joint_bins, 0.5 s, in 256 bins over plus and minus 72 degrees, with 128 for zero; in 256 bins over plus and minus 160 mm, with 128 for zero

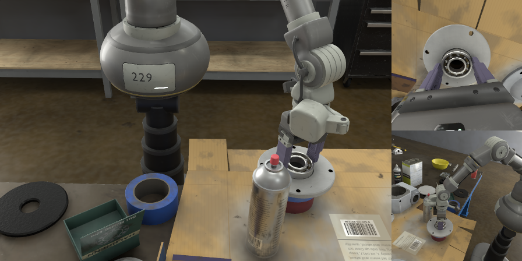R joints -41 61 -2 81 3 40 10, 465 358 916, -3 -2 -100, -45 89 0, 71. Torso joints 253. Camera 1105 156 1436, -82 -2 -57, -3 100 0

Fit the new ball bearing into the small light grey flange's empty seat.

130 128 131 128 122 125 115 149 128
